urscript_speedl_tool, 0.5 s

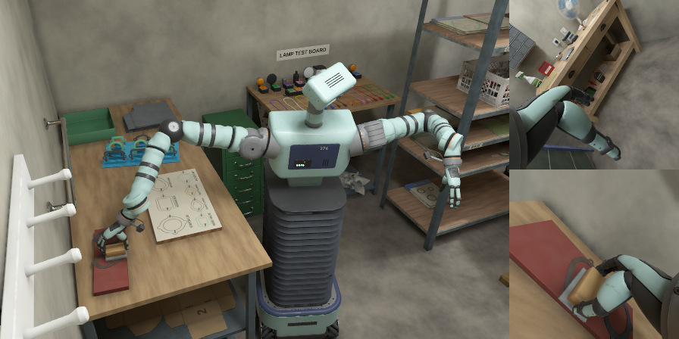R -477 1080 1143, 0 100 0, -95 0 -30, 59, tips 14 3 105, 17 75 105, 4 76 105. L 706 949 1284, 0 100 0, -8 0 100, 81, tips 13 10 103, 18 -89 104, 3 -89 105. Base. Camera 1126, 1 54 84, 100 -1 0

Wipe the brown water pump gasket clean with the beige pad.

speedl(in_tool([0.015, 0.144, 0.001, -0.01, 0.00, 0.01]), a=5) # right
rq_move(115) # right
set_thumb([-0.002, 0.000, 0.000]) # right
set_index([0.001, -0.001, -0.002]) # right
set_middle([0.000, 0.000, 0.000]) # right
speedl(in_tool([0.001, 0.000, 0.000, 0.00, 0.00, 0.00]), a=5) # left
rq_move(0) # left
set_thumb([0.000, 0.000, 0.000]) # left
set_index([0.000, 0.000, 0.000]) # left
set_middle([0.000, 0.000, 0.000]) # left
set_base([0.000, 0.000, 0.000])
